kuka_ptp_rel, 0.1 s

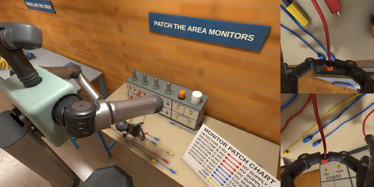R joints 69 22 -128 109 -79 -64 141, 411 -218 89, 51 -28 -81, 58 81 8, 8, tips 0 -18 130, 23 77 145, 0 7 133, -23 78 145. L joints 64 18 -127 98 -82 -55 159, 396 243 49, 38 43 -82, -83 55 -9, 8, tips 0 18 130, 23 -90 139, 0 -8 131, -23 -86 142. Torso joints 926. Base. Camera -61 -646 1071, 56 48 -68, 59 -80 -9

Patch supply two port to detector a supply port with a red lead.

R: PTP_REL {A1 1.01, A2 -0.87, A3 0.13, A4 0.84, A5 0.47, A6 0.35, A7 -2.69}
R: GRIP(0.0)
L: PTP_REL {A1 2.80, A2 0.33, A3 -0.31, A4 2.47, A5 2.28, A6 -0.82, A7 -5.96}
L: GRIP(0.0)
L: SET_thumb({thumb_x 0.0, thumb_y 0.9, thumb_z 1.0})
L: SET_index({index_x 0.0, index_y -2.1, index_z -0.6})
L: SET_middle({middle_x 0.0, middle_y -2.0, middle_z 1.1})
SET_torso({t1 -0.9})
